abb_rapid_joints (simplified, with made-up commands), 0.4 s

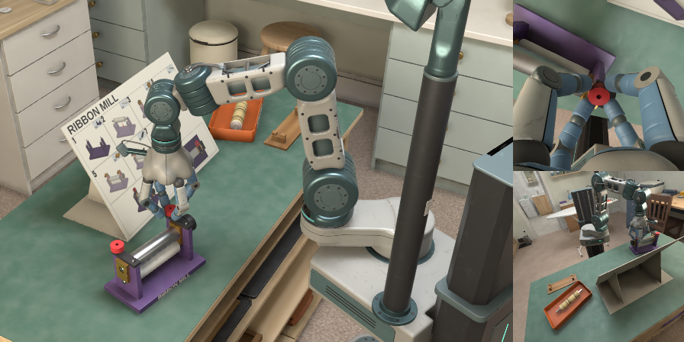R joints -48 2 5 109 0 66 145, 402 366 136, 0 0 -100, -15 -99 0, 28, tips 0 -24 157, 24 0 157, 0 23 157, -23 0 157. Torso joints 510. Base. Camera -579 1028 1090, 59 -55 -59, -67 -74 2
MoveAbsJ [-48.2,2.1,4.8,109.0,-0.3,66.2,145.2], v10, fine, tool0;
g_MoveTo 28.1;
Set_thumb [0.0,-23.9,156.6];
Set_index [23.9,0.0,156.9];
Set_middle [0.0,23.2,157.4];
Set_ring [-22.8,0.0,157.0];
Set_torso [510.0];
Set_base [0.0,0.0,0.0];

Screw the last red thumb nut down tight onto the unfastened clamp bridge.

MoveAbsJ [-40.9,-8.9,5.1,108.7,-0.2,66.2,97.2], v150, fine, tool0;
g_MoveTo 33.3;
Set_thumb [0.0,-26.0,157.6];
Set_index [25.6,0.0,156.9];
Set_middle [0.0,26.2,157.4];
Set_ring [-25.8,0.0,157.0];
